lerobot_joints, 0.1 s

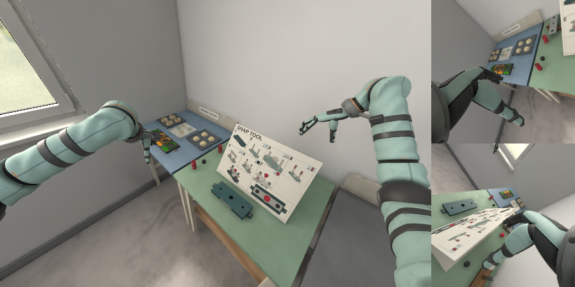R joints 47 58 13 73 130 -139 9, 495 -455 1153, 0 0 -100, 64 77 0, 81, tips 13 -10 103, 18 89 104, 3 90 105. L joints 70 51 -46 105 88 -110 95, 540 153 1114, 0 0 -100, -100 0 0, 81, tips 13 10 103, 18 -89 104, 3 -90 105. Torso joints 311. Base. Camera 112 -14 1455, 79 -13 -61, -15 -99 1
{"right_j1.pos": 47.0, "right_j2.pos": 57.9, "right_j3.pos": 13.4, "right_j4.pos": 73.2, "right_j5.pos": 130.2, "right_j6.pos": -139.5, "right_j7.pos": 9.5, "right_grip.pos": 100, "right_thumb_x.pos": 12.6, "right_thumb_y.pos": -10.4, "right_thumb_z.pos": 103.3, "right_index_x.pos": 17.8, "right_index_y.pos": 89.0, "right_index_z.pos": 104.3, "right_middle_x.pos": 3.4, "right_middle_y.pos": 89.6, "right_middle_z.pos": 105.3, "left_j1.pos": 70.4, "left_j2.pos": 51.0, "left_j3.pos": -46.0, "left_j4.pos": 105.1, "left_j5.pos": 88.3, "left_j6.pos": -110.0, "left_j7.pos": 94.9, "left_grip.pos": 100, "left_thumb_x.pos": 12.7, "left_thumb_y.pos": 10.3, "left_thumb_z.pos": 103.3, "left_index_x.pos": 17.8, "left_index_y.pos": -89.0, "left_index_z.pos": 104.3, "left_middle_x.pos": 3.4, "left_middle_y.pos": -89.5, "left_middle_z.pos": 105.2, "t1.pos": 311.4, "forward.pos": 0.0, "left.pos": 0.0, "turn_left.pos": 0.0}

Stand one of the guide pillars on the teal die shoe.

{"right_j1.pos": 47.1, "right_j2.pos": 57.7, "right_j3.pos": 13.4, "right_j4.pos": 72.9, "right_j5.pos": 130.0, "right_j6.pos": -139.5, "right_j7.pos": 9.3, "right_grip.pos": 100, "right_thumb_x.pos": 12.6, "right_thumb_y.pos": -10.3, "right_thumb_z.pos": 103.3, "right_index_x.pos": 17.8, "right_index_y.pos": 89.0, "right_index_z.pos": 104.3, "right_middle_x.pos": 3.4, "right_middle_y.pos": 89.6, "right_middle_z.pos": 105.3, "left_j1.pos": 70.5, "left_j2.pos": 50.8, "left_j3.pos": -46.0, "left_j4.pos": 104.9, "left_j5.pos": 88.2, "left_j6.pos": -110.0, "left_j7.pos": 94.8, "left_grip.pos": 100, "left_thumb_x.pos": 12.7, "left_thumb_y.pos": 10.3, "left_thumb_z.pos": 103.3, "left_index_x.pos": 17.8, "left_index_y.pos": -89.0, "left_index_z.pos": 104.3, "left_middle_x.pos": 3.5, "left_middle_y.pos": -89.5, "left_middle_z.pos": 105.2, "t1.pos": 311.4, "forward.pos": -19.6, "left.pos": -28.1, "turn_left.pos": 6.5}
